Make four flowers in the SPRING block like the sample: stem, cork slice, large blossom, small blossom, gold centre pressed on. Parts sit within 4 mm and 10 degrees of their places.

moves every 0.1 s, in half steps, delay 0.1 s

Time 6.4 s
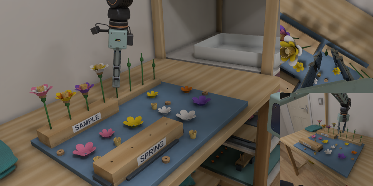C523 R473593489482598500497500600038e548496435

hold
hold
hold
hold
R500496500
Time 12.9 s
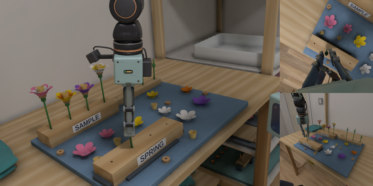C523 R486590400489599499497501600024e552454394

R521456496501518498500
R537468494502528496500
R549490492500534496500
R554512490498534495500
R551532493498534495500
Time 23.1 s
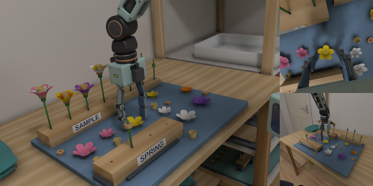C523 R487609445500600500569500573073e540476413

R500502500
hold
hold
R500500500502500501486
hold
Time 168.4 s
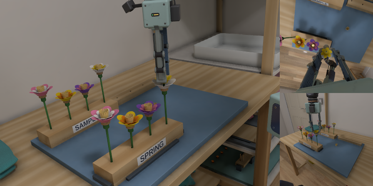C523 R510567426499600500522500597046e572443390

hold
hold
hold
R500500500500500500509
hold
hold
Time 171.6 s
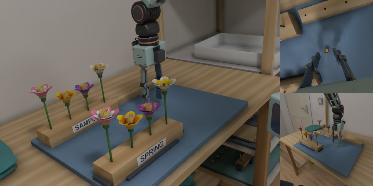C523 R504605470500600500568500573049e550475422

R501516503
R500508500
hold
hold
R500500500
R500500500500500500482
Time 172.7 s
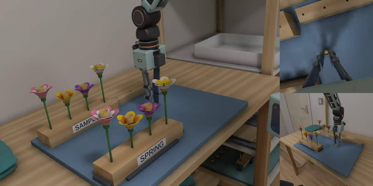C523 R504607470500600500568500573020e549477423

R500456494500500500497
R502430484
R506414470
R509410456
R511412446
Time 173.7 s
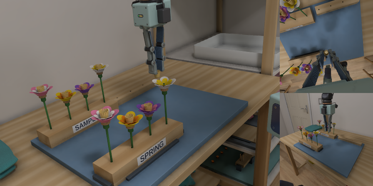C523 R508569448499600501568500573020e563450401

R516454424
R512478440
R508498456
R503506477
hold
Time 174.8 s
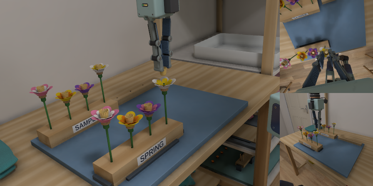C523 R511562429499600500568500573020e572442388

R501514483
R499512491
R499512497
R500512500
R500510500
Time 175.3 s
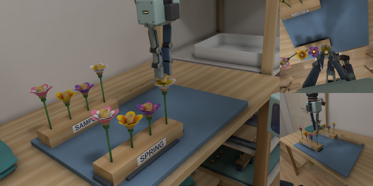C523 R511566426500600500568500573020e571442388

R500510500
R500510500
R500506500
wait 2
R498502499500500500494
R498506499
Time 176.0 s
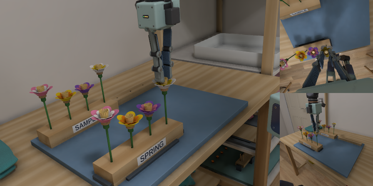C523 R511568426500600500568500573020e570443388

R498510499500500500494
R500514500
R500516500
R503516499
R503512499
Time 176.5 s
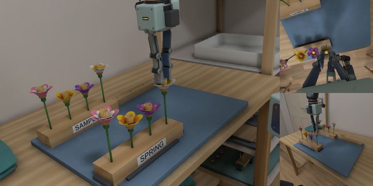C523 R510569426499600501568500573019e569443389

hold
R500504500
R503498499
hold
R500500500
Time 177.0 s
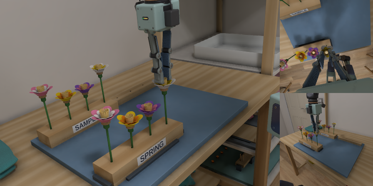C523 R510569426499600500568500573019e570443389

hold
hold
R500500500500500500490
hold
hold
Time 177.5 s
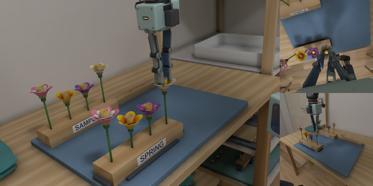C523 R510568426500600500568500573019e570443389

hold
hold
R500508500
R500516500
R500516500
R503518499
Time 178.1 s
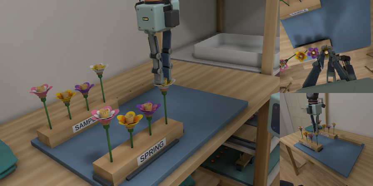C523 R510569426499600501568500573018e569443389

hold
R503516499
R503508499
R503500499
R503498499
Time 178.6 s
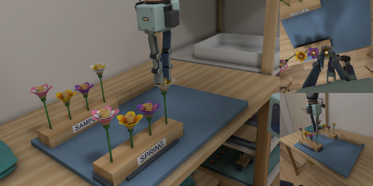C523 R510569426499600500568500573018e569443389

R502496501501500498500
R502498501
hold
R500500500501500498508
R498498499
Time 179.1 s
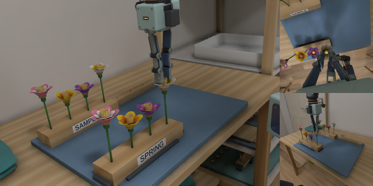C523 R510569426499600501568500573019e570443389

R496496498500500500500
R496498498
R494498498
R496502498
R498504499
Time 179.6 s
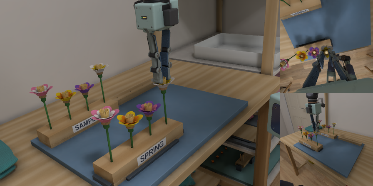C523 R509568425499600500568500573019e569443388

R500506500
R500506500
hold
R502500501
hold
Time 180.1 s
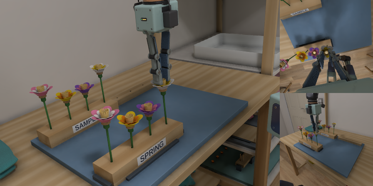C523 R509569425499600500568500573019e569444389

hold
hold
R502498501
R504496502
R506496500
R508498501
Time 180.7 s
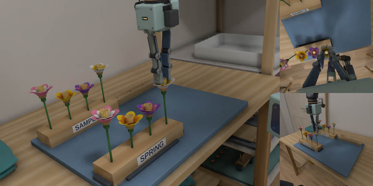C523 R510568425499600500568500573019e569443389

R506502500
R502506501
R500506500
R500504500
hold
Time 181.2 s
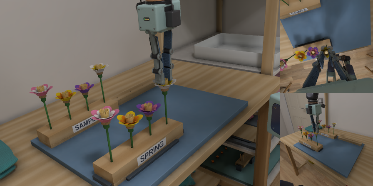C523 R511569425499600500568500573019e570443389

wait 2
R500502500500500500510
R500500500
R500498500
R500496500
hold
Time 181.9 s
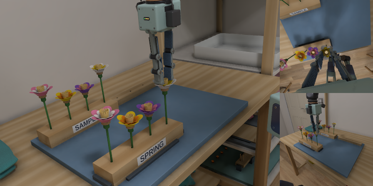C523 R511569426499600500568500573029e570443389

hold
hold
R497484503500500500540
R492466508500500500540
R482454523500500500540
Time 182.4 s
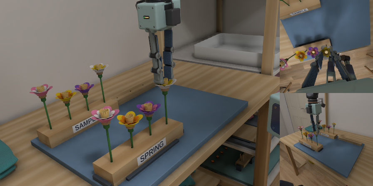C523 R511567426499600501568500573032e571443388

R468450541500500500535
R458452554e477512514
R454456559
R452462558
R457470556
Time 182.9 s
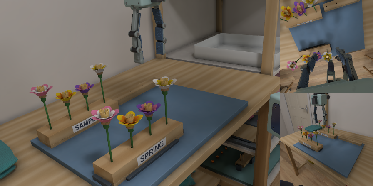C523 R502554437499600500568500573077e567445391

R466482545
R476492531
R487498516
hold
hold
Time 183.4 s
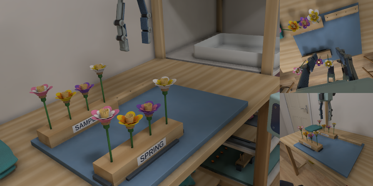C523 R494550447500600500568500573077e561450397

hold
hold
hold
hold
hold
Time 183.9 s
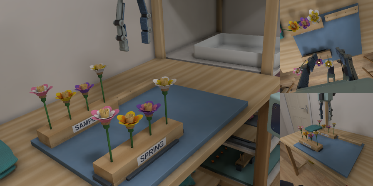C523 R494550447499600501568500573077e561450397

hold
hold
hold
hold
hold
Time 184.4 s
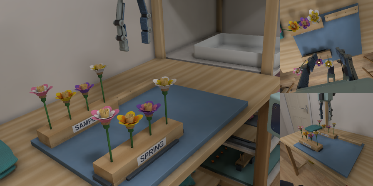C523 R494550447499600501568500573077e561450397

done
